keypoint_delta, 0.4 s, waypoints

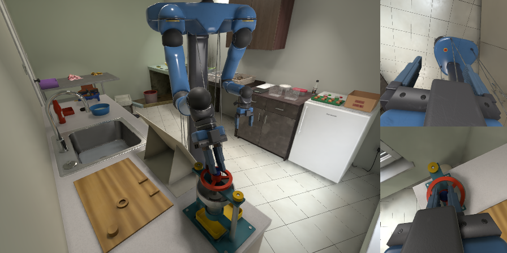R 76 369 429, 23 82 -53, -92 0 -40, 21. L 349 557 1074, 3 99 -10, -95 0 -30, 94. Base. Camera 634, -1 46 89, 100 2 0

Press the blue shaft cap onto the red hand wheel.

R500500499513501506488501495 L499501498502501502502499502 B499500500
